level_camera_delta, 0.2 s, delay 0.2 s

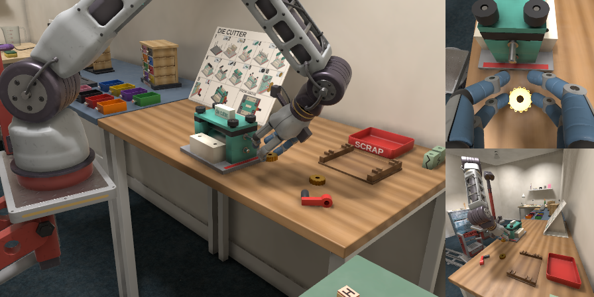R 104 392 956, -42 77 48, 76 0 65, 22, tips 18 -20 145, 18 18 145, -18 23 146, -18 -23 146. Base. Camera 1279, 0 38 92, 100 0 0

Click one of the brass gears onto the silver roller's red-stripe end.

R499437499488500489478t500524489i500469484m500460478r500540478 B500500500
